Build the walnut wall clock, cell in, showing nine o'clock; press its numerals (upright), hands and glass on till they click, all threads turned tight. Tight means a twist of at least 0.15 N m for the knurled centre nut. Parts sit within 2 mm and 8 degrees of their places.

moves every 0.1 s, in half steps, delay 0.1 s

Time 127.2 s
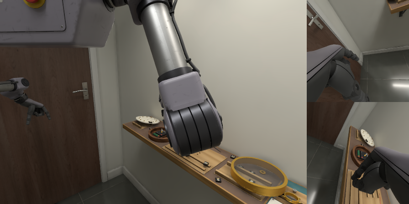C516 R519594423500600500474500597000t513538624i520548625m505544568r488541561l473539555e518535321 L333597479509598484460489409071t515512623i526396624m505456574r489460566l473463560e330530387

R504498488
hold
hold
B500500499
B500502494
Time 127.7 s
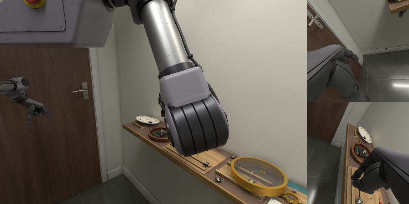C516 R519593422500600500476500597000t513538624i520548625m505544568r488541561l473539555e518534319 L333597479509598484460489409071t515512623i526396624m505456574r489460566l473463560e330530387

B501506486
B502509477
B503513467
Ri500502500 B504516459
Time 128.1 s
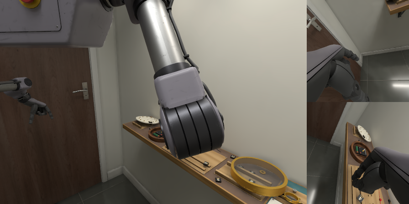C516 R519593418500600500481500598000t513538624i520548625m505544568r488541561l473539555e512534315 L336597485508598484455489411071t515512623i526396624m505456574r489460566l473463560e328530395

B505519451
Rt500503499 B506522443
R501500502 B507524437
B508526430
